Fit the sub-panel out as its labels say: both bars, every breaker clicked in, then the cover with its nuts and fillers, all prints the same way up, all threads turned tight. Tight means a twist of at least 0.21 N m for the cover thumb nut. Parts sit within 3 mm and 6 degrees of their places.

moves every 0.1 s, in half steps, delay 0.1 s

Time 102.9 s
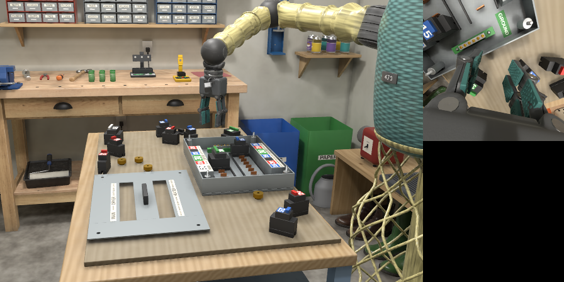C518 R498604628499600499418500558048e562519726

R445504561503550501500
R460508543503536501500
R476514523501522502500
R491516510
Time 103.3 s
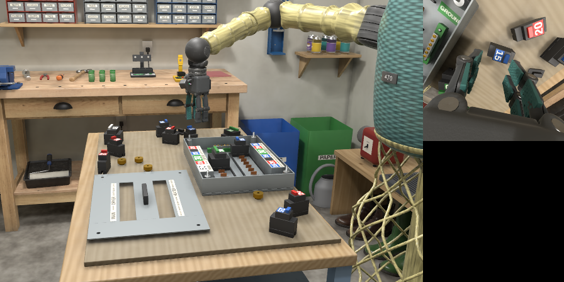C518 R486605642499600500446500584048e564520728

R499512503500502500500
R500506500
hold
hold
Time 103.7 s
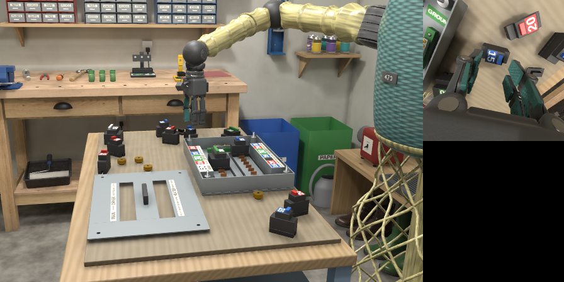C518 R484608643499600499449500586048e564520728

hold
R501504497502498499500
R501512497502494499500
R501526497502492499500
R501536497
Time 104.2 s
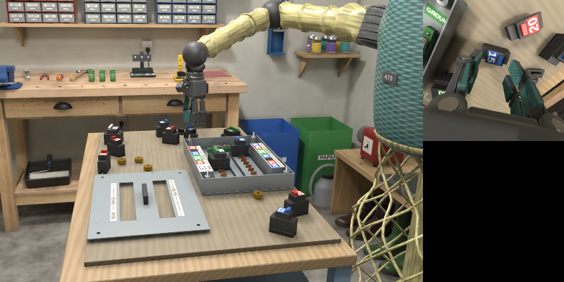C518 R484609643499600500448499585048e563520728

R501530497500496500500
R499518498
R502506499500500500500
R502500499
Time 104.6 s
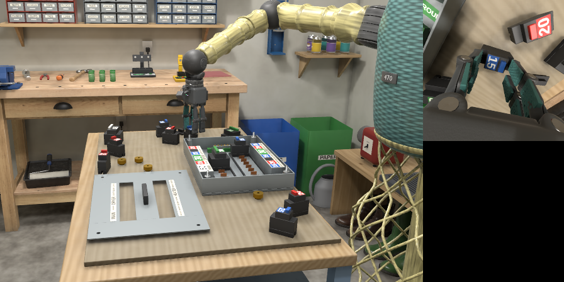C518 R484616643499600501445499583048e562521726

hold
R499500498500500500478
hold
hold
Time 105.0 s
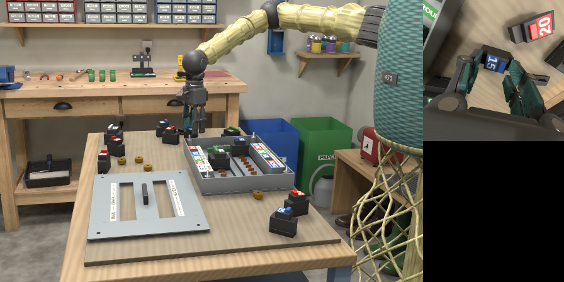C518 R484616643500600501445499584048e562521726

R502498499
hold
R502494499
R501486497500500500490
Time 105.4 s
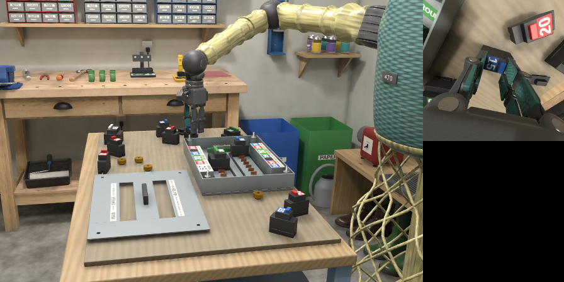C518 R484616643500600501445499584033e562521726

R501468497
R501452497
R500446500
R500448500
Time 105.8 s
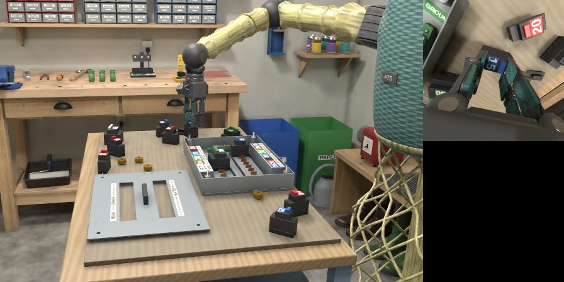C518 R484609643500600500445499584033e563520727

R499464498
R499480498
hold
R502496499
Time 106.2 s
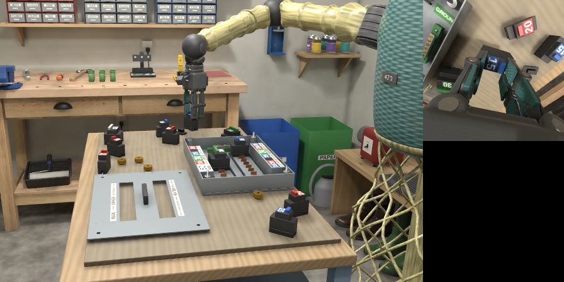C518 R484602643500600500445499584033e564518728

hold
hold
R499492498
R501482496
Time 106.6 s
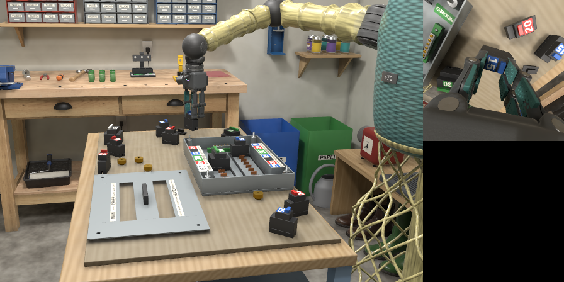C518 R484602643500600500445499584033e564518728

R503464490500494500500
R508452480500486500500
R517458456500474500500e486492490
R525474430500460500500e469492479
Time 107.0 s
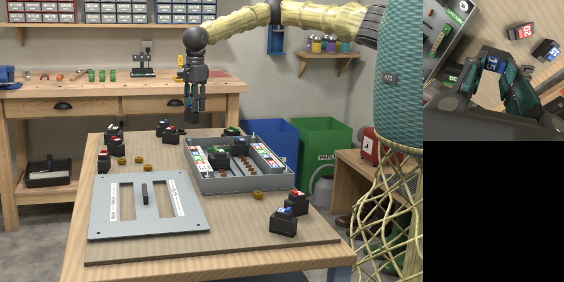C518 R485594640499600500439499579033e565517728

R531490405502442499500
R536496388500430500500
R541500380500426500500
R543498378498424501500e433480440
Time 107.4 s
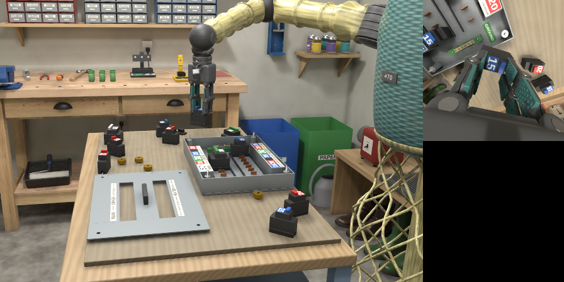C518 R492592619499600501411499545033e555513721

R539498385498428501500e433484434
R536500397499434498500e437484435
R528504416497448499500
R520514440498464501500
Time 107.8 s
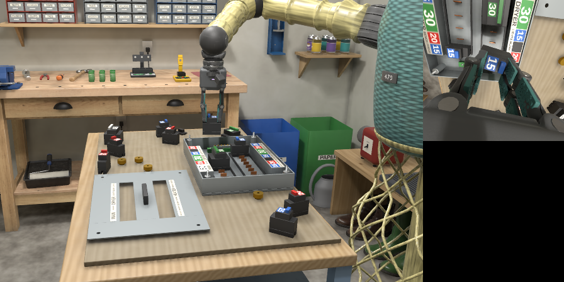C518 R500593596499600501400499495033e541509707

R512532468498478501500
R506554487
R501564497e488526489
R499564498500500500500e489528491
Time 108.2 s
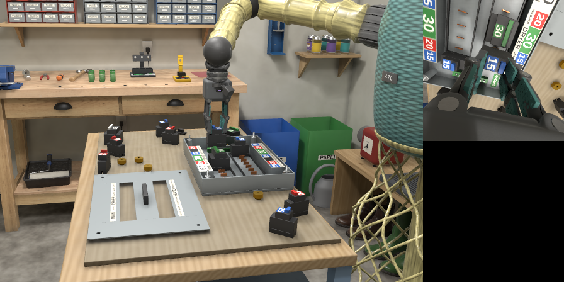C518 R502599589499600500402499482033e535509700

R501544497
R502522499
R502506499
hold
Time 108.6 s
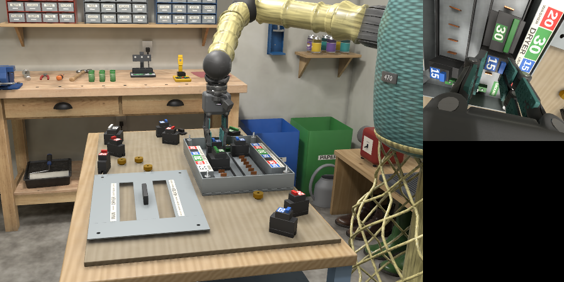C518 R502610589499600500402499481033e533513698

hold
R500498500
hold
hold
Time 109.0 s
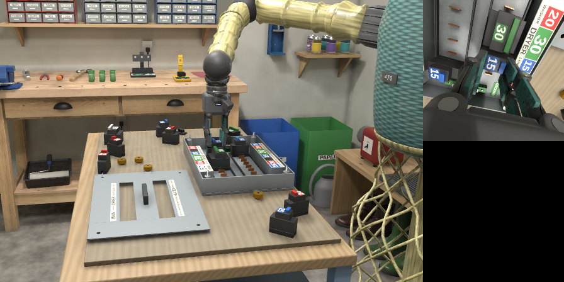C518 R502610589499600500402499482033e533513698

R501502497
R501506496
R501510497
R502512499
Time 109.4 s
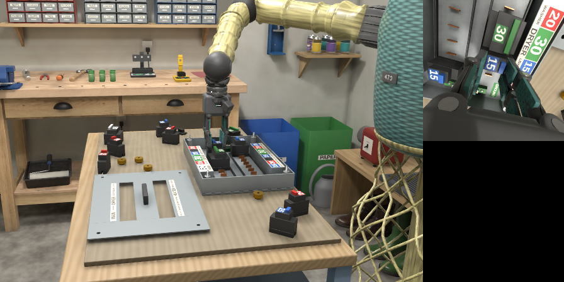C518 R502611589499600500402499482033e532514698

R500512500
R499510498
R501508497
hold
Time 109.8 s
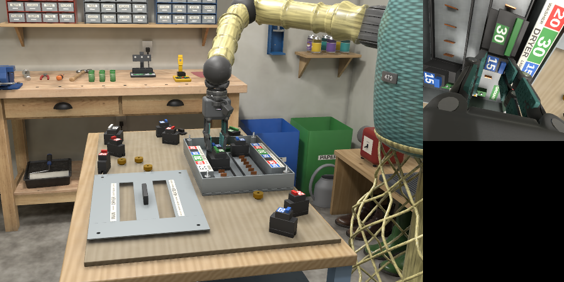C518 R502614589499600500402499482033e532514697

hold
hold
R500506500
R500512500
R500516500
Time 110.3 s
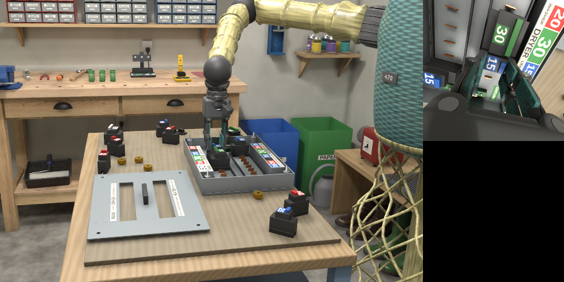C518 R502614589499600500402499482033e532514697

R502520499
R500524500
R502526499
R502528499
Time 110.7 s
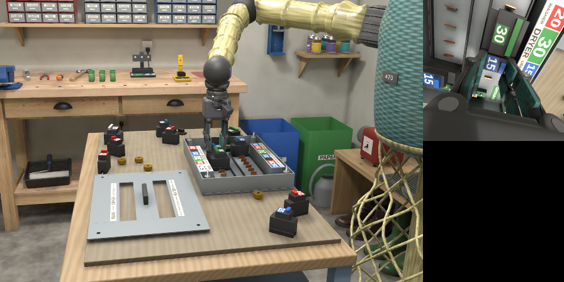C518 R502614589499600500402499482033e532514697

R502526499e497516499
R502512499
R502500499
R502496499
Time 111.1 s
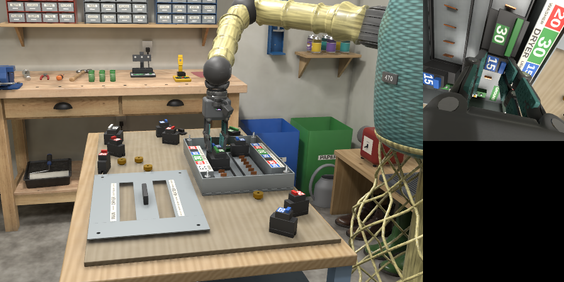C518 R502614589499600499402499482033e532515698

R502494499
hold
hold
R502498499500500500500
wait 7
R502500499500500500515
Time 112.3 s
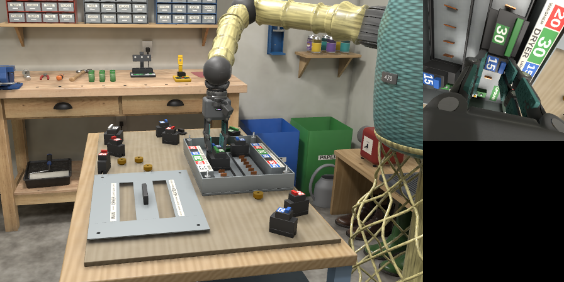C518 R502614589499600499402499482033e532515698

hold
hold
hold
R499496498
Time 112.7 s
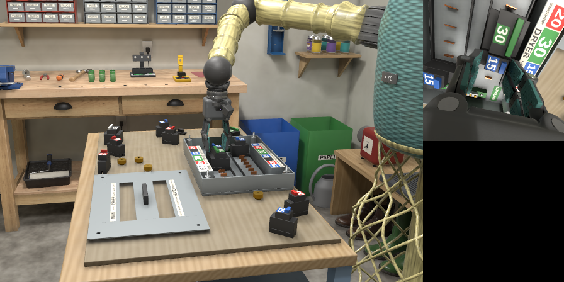C518 R502614589499600499402499482048e532515698

R500488500
R500478500
R496464499
R487456500502502499500
